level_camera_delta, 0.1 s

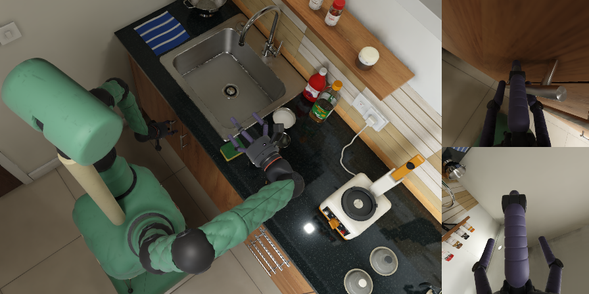R 123 1061 533, -58 7 81, -82 -4 -58, 102. L -128 1894 909, 51 70 50, 78 -62 7, 44. Camera 2508, 6 92 39, 100 -7 0

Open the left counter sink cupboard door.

R500500500500500500501 L500500500500500500461
